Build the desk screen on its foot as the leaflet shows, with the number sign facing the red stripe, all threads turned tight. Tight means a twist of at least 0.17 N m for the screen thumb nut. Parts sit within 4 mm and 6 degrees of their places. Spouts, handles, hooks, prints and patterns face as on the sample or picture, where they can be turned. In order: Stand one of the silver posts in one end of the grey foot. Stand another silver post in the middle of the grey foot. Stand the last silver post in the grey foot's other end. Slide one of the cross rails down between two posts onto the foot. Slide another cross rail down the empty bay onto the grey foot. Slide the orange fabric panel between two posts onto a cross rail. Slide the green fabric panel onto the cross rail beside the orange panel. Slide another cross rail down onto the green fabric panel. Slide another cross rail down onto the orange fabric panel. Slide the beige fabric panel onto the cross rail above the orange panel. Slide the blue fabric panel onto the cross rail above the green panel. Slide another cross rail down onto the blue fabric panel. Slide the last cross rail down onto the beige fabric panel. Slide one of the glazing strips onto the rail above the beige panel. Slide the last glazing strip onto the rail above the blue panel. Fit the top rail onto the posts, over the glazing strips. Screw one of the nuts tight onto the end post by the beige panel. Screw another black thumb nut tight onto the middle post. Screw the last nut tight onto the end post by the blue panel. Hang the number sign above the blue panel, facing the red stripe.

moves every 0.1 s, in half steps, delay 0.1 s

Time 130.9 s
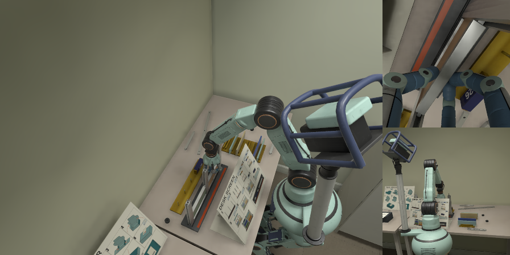C546 R510789446499600500410499544013t500480647i507509643m493509643e566664424

Rt500492499i513504502m487505502
Rt500494500i513504503m486504503
Rt500497501i511503503
Rm494501502
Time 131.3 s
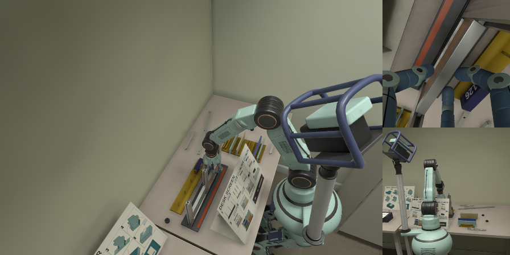C546 R510789446499600500410499544033t500473646i519513645m481513645e566664424

Ri503500501
R500496500m498500501
R500480500
R500460500
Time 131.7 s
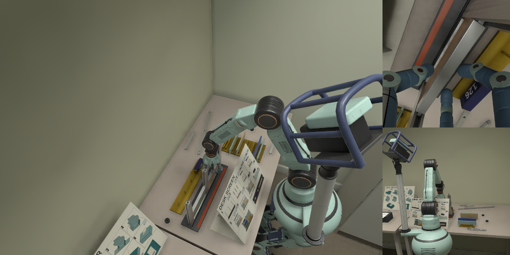C546 R510788446499600500410499544037t500473647i523513646m477514646e567664423

R500432500
R502408501
R504394505
R506392509
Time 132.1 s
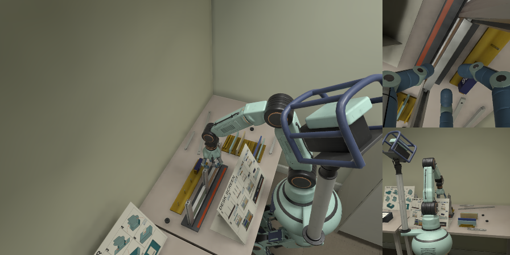C546 R511769446499600500410499544038t500473647i523513646m477514647e578658419

R513396517
R525402527
R542416545
R553434560
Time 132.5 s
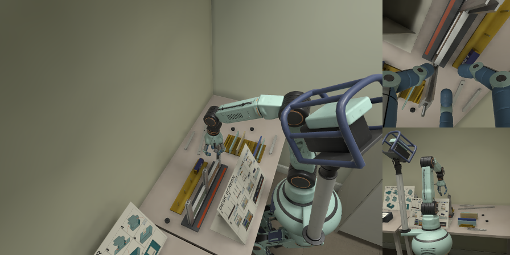C546 R515750451498600500410499544038t500473647i523513646m477514647e586655417

R565462574
R569490579
R570510584
R569526586
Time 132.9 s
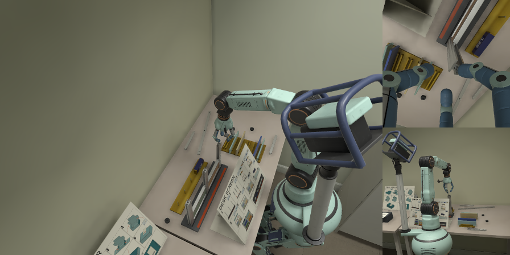C546 R531744469498600499410499544038t500473647i523513646m477514647e593653415

R566540584
R562548581
R559554579
R556560577
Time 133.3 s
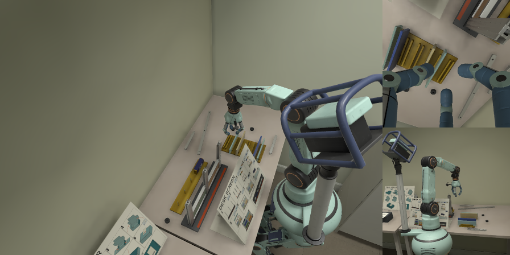C546 R545753486499600499410499544038t500473647i523513646m477514647e589655422

R552570572
R548576567
R541584559
R536590550
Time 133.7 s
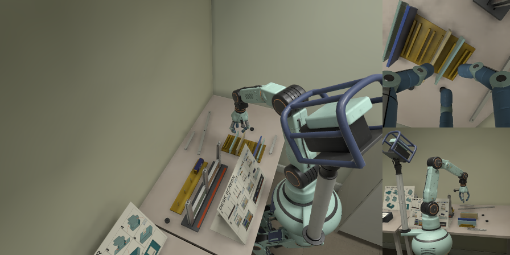C546 R555768501499600500410499544038t500473647i523513646m477514647e585659435

R527594534503498500500
R516592522
R507574510
R503554502
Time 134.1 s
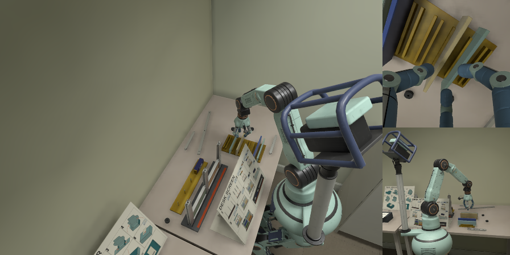C546 R559787507499600500410499544038t500473647i523513646m477514647e581665447

R501528498
hold
hold
R498512499t500505500i497498501m504497500
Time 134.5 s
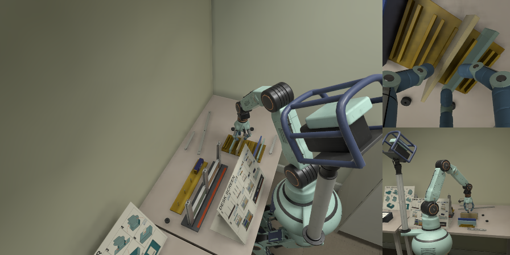C546 R559790506499600501410499544038t500473647i523513646m477514647e580667449

R498524499
R498534499t500502500i499499500m501499500
R498538499t500505498i494496498m506497498
R500538497t500501500i498499500m501499500
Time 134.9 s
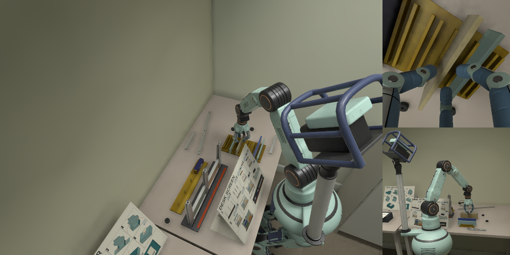C546 R559797506499600501410499544030t500477647i520511646m480511646e578669452

R500532500i499500500
R500520500
hold
hold
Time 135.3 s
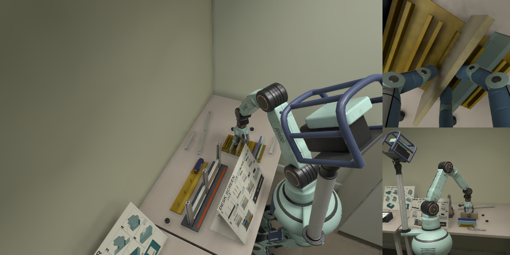C546 R559802506499600501410499544028t500478647i519511646m481510646e576672455

hold
Rt500506500i491495500m509495500
hold
Rt500506500i496497500m505498500
Rt500506500i496498500m504498500
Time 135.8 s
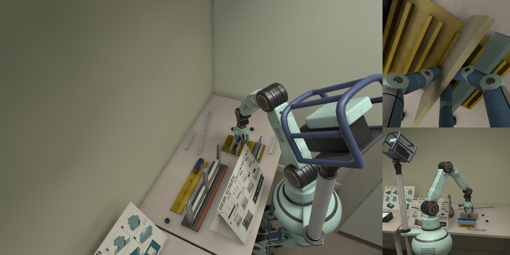C546 R559802506499600501410499544013t500483647i512507647m488507647e576672455

Rt500503498i496498498m504498498
Rt500508495i488493493m512493493
Rt500514492i482489488m518489488
Rt500515492i484489489m517489488
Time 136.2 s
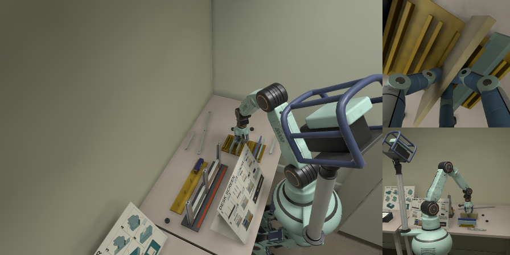C546 R559802506499600501410499544004t500486646i506505644m494505644e576672455

Rt500515492i488490491m513490491
Rm512490491
hold
Ri489490492m512489491
hold
R500490500
R500472500t500515492i489489492m511489491
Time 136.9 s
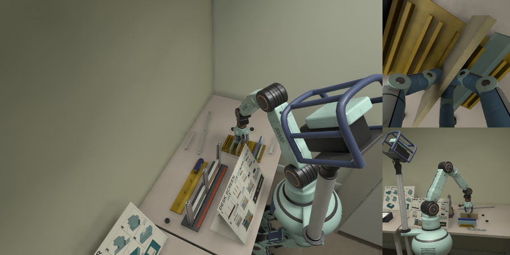C546 R559802506499600501410499544003t500486645i506505644m494505644e576672455

R498446496
R493420490498500499500
R484404478t500514493i486491490m515490490
R476400465
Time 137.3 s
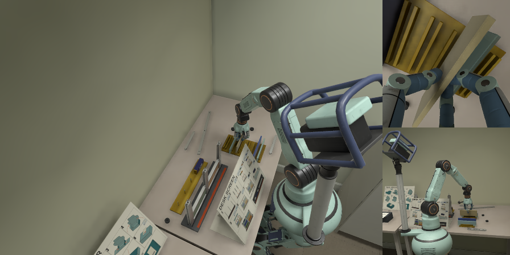C546 R558788505500600500410499544003t500486646i506505644m494505644e581664444

R468408452
R460418442
R455424436
R451428431
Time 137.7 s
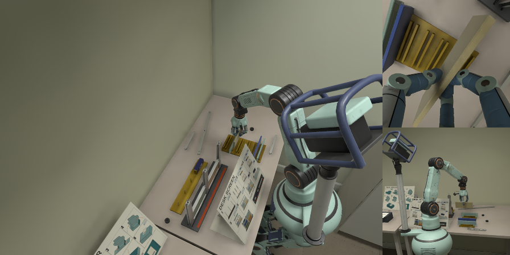C546 R550768493500600501410499544003t500486646i506505644m494505644e586657428

R450432430
R448432428
R450434430
R446436427
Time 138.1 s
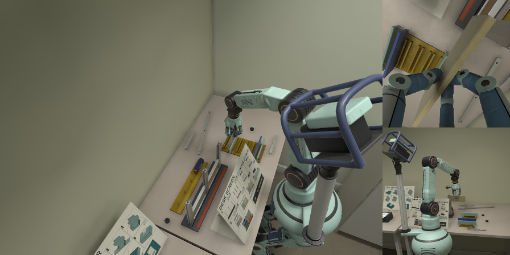C546 R541755480500600501410499544003t500486646i506505644m494505644e590654420

R444440428498500499500
R441444428
R435450429
R429458424
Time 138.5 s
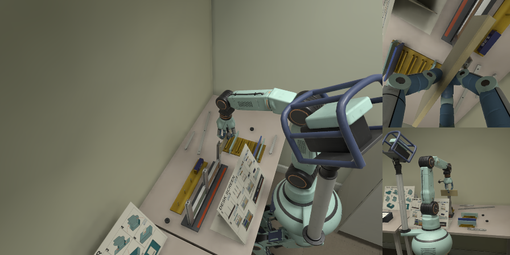C546 R527740462501600500410500544003t500486646i506505644m494505644e594653414

R430478430
R433502435497500500500
R449526454
R473538476497500500500
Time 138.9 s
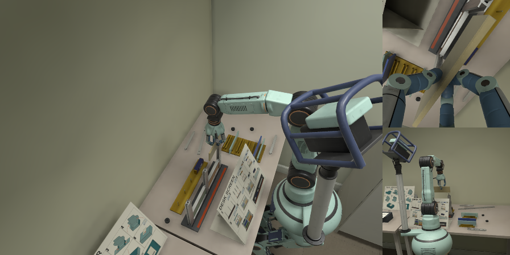C546 R513737447501600500410501544003t500486646i506505644m494505644e589654415

R491534491
R498516499
hold
hold
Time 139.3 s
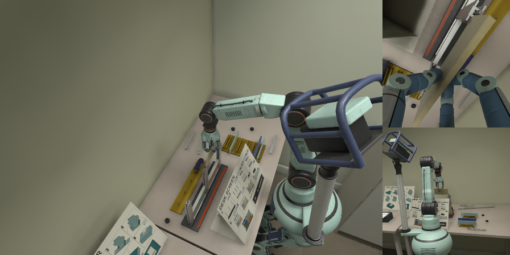C546 R511742445501600499410501544003t500486646i506505644m494505644e587655416

hold
R500504500
R499508502500500497500
R499510502501500496500
R499510502
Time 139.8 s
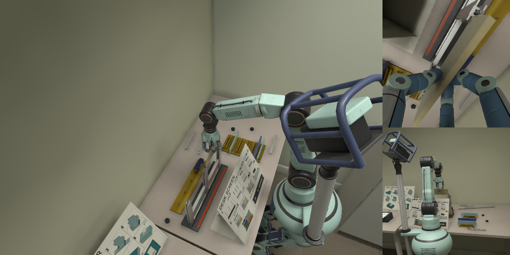C546 R511744446502600499410502544003t500486646i506505644m494505644e585655416

R500510500
R500512500
R500512500
R500512500
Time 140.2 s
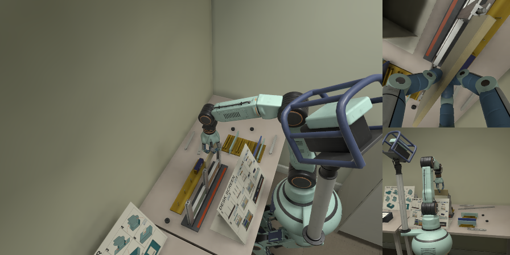C546 R510746446503600499410503544003t500486646i506505644m494505644e585655416

R500508500
R500504500
hold
hold
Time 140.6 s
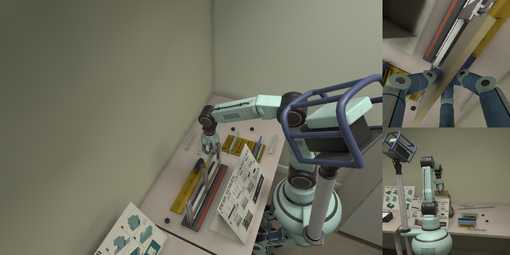C546 R510748446503600499410503544003t500486646i506505644m494505644e584655417

R500516500500500497500
R500534500
R499556502
R500570500
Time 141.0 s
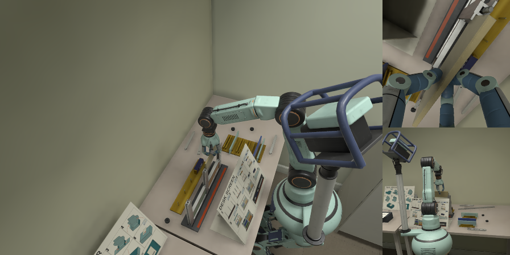C546 R510753446504600499410504544003t500486646i506505644m494505644e581657418

R500580500
R500584500
R500574500
R500558500
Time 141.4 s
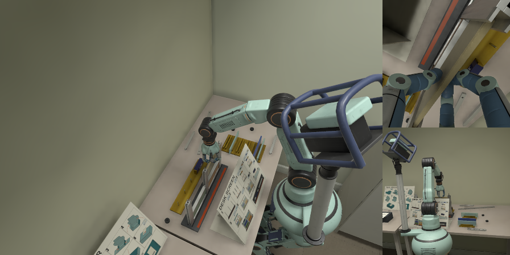C546 R510768446504600499410504544003t500486646i506505644m494505644e575659420

R500540500
R503522500
R500510500
R500502500
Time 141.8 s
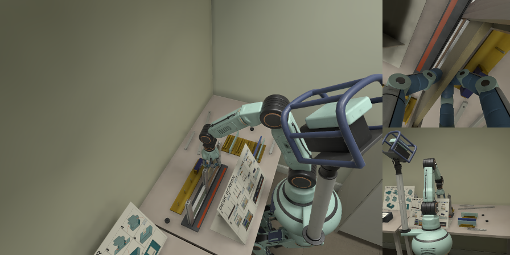C546 R510778446504600499410504544003t500486646i506505644m494505644e571662422

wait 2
Rt500511494i489493492m511493492
Rt500504499i496497498m504497498
Rt500499500i501500500m499500500
Rt500497500i503501500m497501500
Rt500495500i504502500m496502500
Rt500493500i509505501m490505501
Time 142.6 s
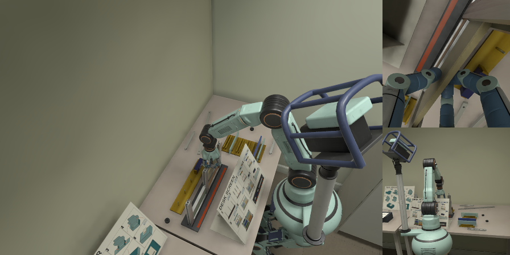C546 R510778446504600499410504544008t500483646i508506644m492506645e571662422

Rt500494500i510505502m489505502
Rt500498500m492504502
hold
hold
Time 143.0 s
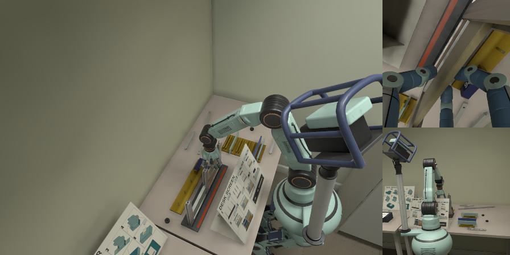C546 R510778446504600499410504544025t500477646i516510646m483510646e571662422

R500496500m499500500
R500480500
R500462500500502500500
R503436502500508500500
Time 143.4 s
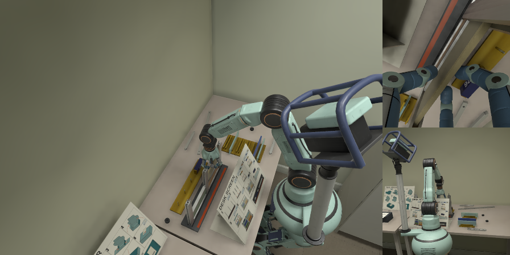C546 R510775446504600499410504544027t500478646i518511646m482511647e573660421

R510420507500514500500
R515426510503524500500
R521442512503532500500
R522458513501536498500
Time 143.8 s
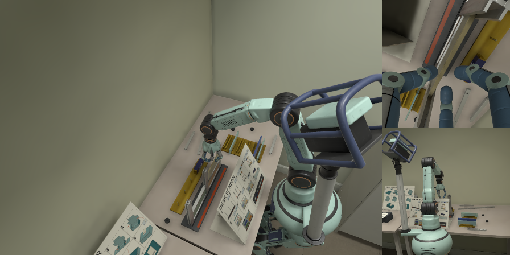C546 R513760447503600499417503556027t500478646i518511646m481511647e582656418

R522470513500536500500
R521476515502536501500
R522480513503536500500
R522484513501536498500
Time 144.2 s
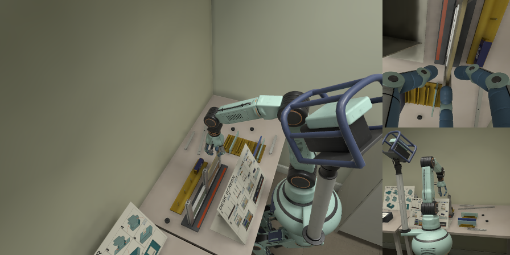C546 R518753451503600499436502577027t500478646i518511646m481511647e587655416

R522486513501536498500
R522486513503536500500
R522488513503536500500
R522488513500536500500
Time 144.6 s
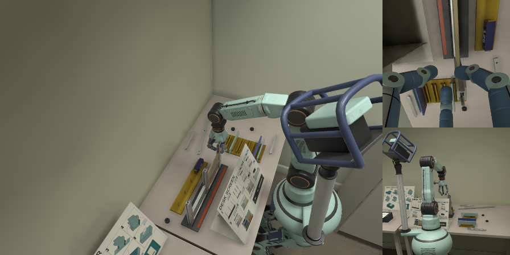C546 R523750453503600500459501591027t500478646i518511646m481511647e591654415

R522488513500536500500
R522490513503536500500
R522490513503536500500
R521490515502536501500
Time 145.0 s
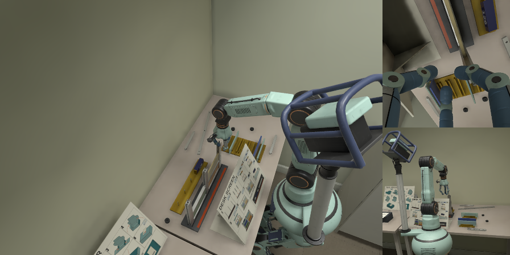C546 R527748456503600499482501598027t500478646i518511646m481511647e593653414

R523490516502536501500
R524492515501536498500
R526492516501536498500
R526494516503536500500
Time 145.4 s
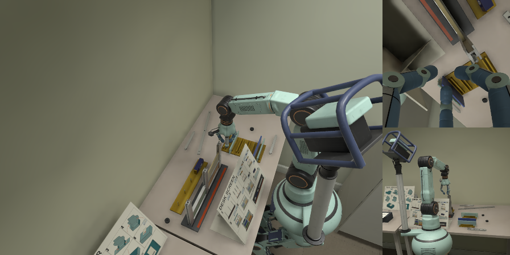C546 R533746459502600499513500599027t500478646i518511646m481511647e597652412

R527496517502536501500
R529498518500536500500
R529498518501536498500
R529502518503536500500
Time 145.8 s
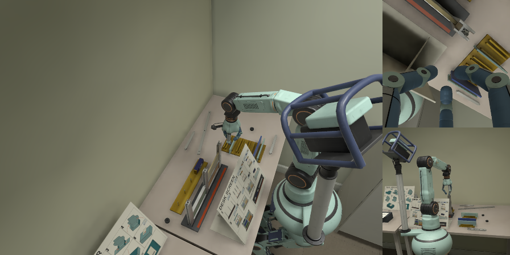C546 R539745463502600499539500592027t500478646i518511646m481511647e599652410

R530504519502536501500
R532506520500536500500
R534508522501536498500
R535512523503536500500
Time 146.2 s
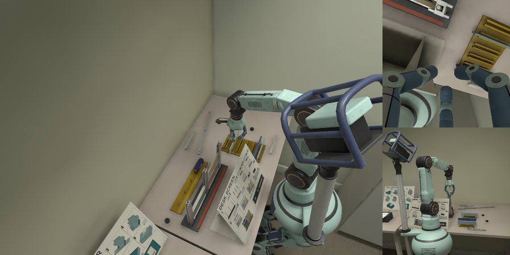C546 R546746468501600500563500578027t500478646i518511646m481511647e599652409

R537514524502536501500
R539518525500536500500
R542524527501536498500
R545528530503536500500
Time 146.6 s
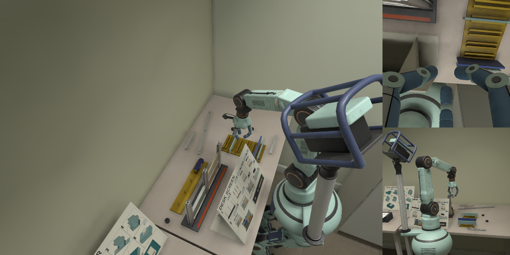C546 R554749473501600500582500557027t500478646i518511646m481511647e599652409

R548534532502536501500
R552542534500536500500
R556550538501536498500
R556552538503536500500
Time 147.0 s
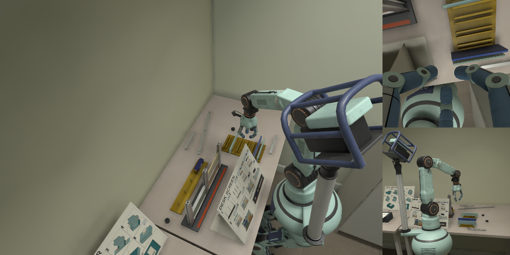C546 R565758480500600500595500533027t500478646i518511646m481511647e596652414

R558552536503536500500
R553554533500536500500
R545554530500536500500
R539554528503536500500
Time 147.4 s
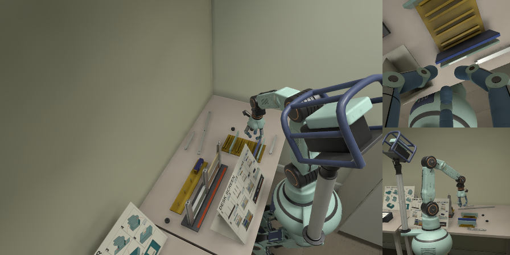C546 R575768487500600500600500509027t500478646i518511646m481511647e593654420

R534552522503536500500
R527550517501536498500
R521548515500536500500
R513546509502534501500
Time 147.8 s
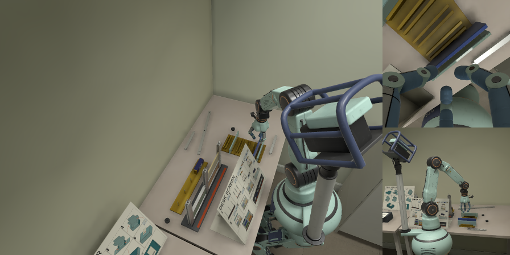C546 R583779492500600500598500481027t500478646i518511646m481511647e591656431

R509542504503532500500
R504532501501526498500
R502522501500518500500
hold
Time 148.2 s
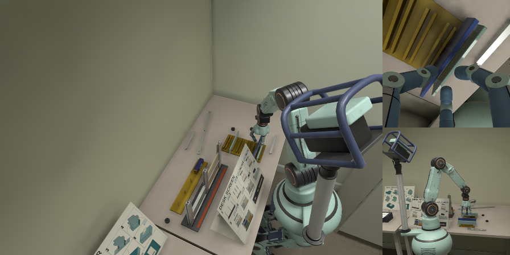C546 R585789494500600501590500457027t500478646i518511646m481511647e590659439

R500502500
hold
hold
R498512499t500504500i498498500m503498500
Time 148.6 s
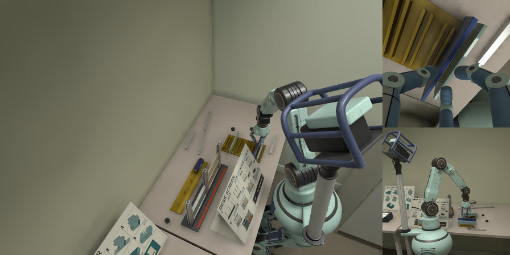C546 R585789494500600501590501456027t500478646i518511646m481511647e590659440

R498524499t500504499i496497499m505497498
R498526499t500503500i498498500m502499500
R500524500t500504498i494496497m506496497
R500520500t500499501i501501501m499501501
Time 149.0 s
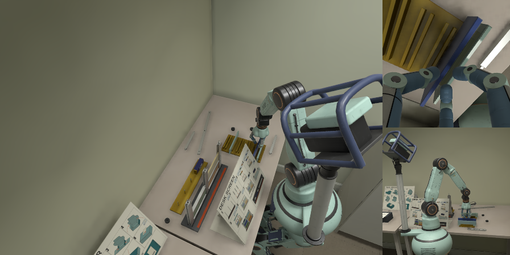C546 R585794494500600501590500456020t500482646i515509646m485509646e588661444

R500518500t500505498i494496497m507496497
R500518500t500510496i488493494m512493494
R500516500t500499501i502501501m498501501
R500516500t500496502i506503503m494503503
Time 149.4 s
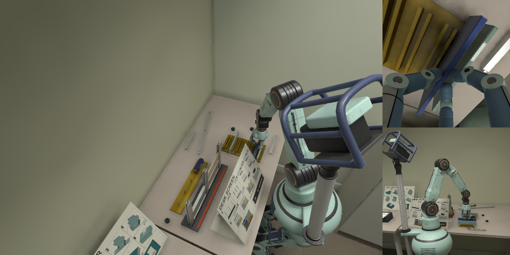C546 R585798494500600501590501456007t500486644i508506643m492506643e588663447

R500518500t500495503i510504505m490504505
R500512500t500497501i505502502m494502502
Rt500499500m498501500
Ri499500500m501500500
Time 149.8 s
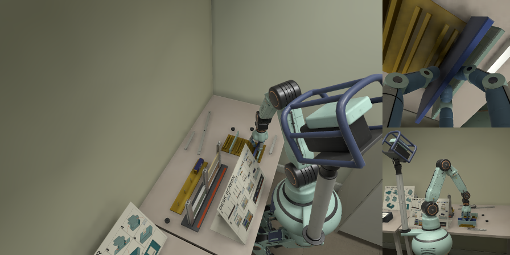C546 R585801494500600501590500456022t500481647i517510647m483510647e587664449

Rt500501500m501500500
Rt500505500i495497500m505497500
hold
Rt500505500i495497500m505497500
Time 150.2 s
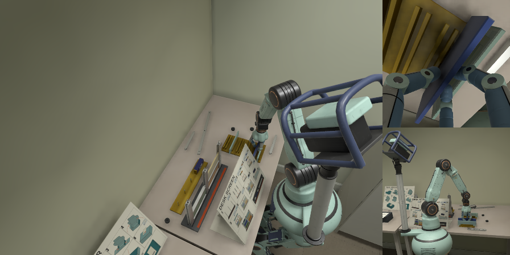C546 R585801494500600501590501456015t500485647i513508647m486508647e587664449

Rt500503499i496498498m504498498
Rt500508496i490494494m510494494
Rt500514492i483490488m516490488
Rt500516491i483489488m517489488
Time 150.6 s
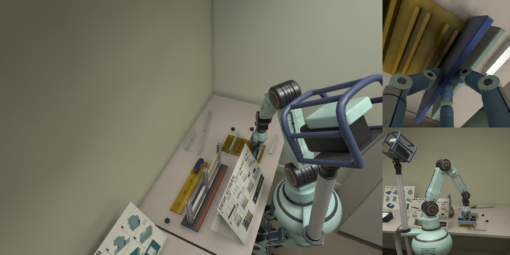C546 R585801494500600501590501456005t500487646i507506644m493506644e587664449

Rt500516491i488489491m512489491
Ri489489492m511489492
hold
Ri490488492
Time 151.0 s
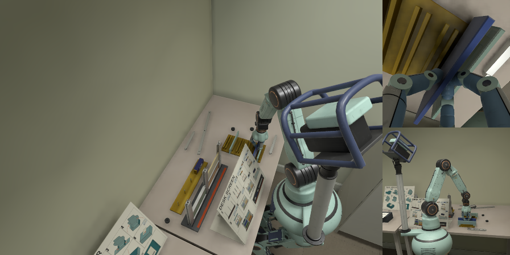C546 R585801494500600501590501456004t500487646i506506644m494506644e587664449

R500496500
R500480500500496500500m510488492
R500460500500490500500t500515492i486490490m514490490
R500432500500484500500
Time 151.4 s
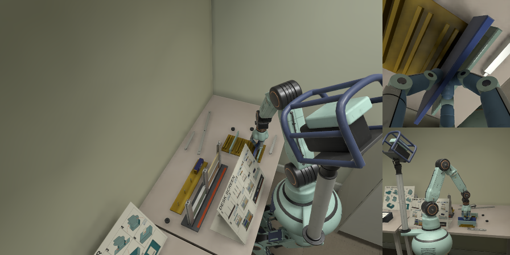C546 R585796494500600501591501459004t500487646i506506644m494506644e588662445

R499408502500478500500
R500394500498474499500
R502392501498472499500
R502390501498472499500
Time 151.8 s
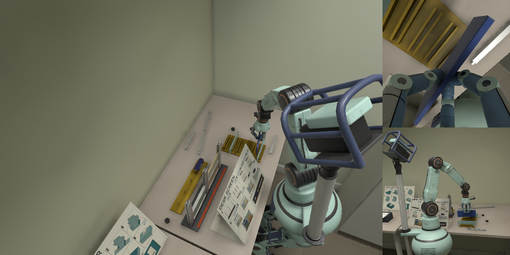C546 R585775494500600501597500476004t500487646i506506644m494506644e593655429

R499390502498472499500
R499390502498472499500
R499390502498472499500
R498390499498470499500
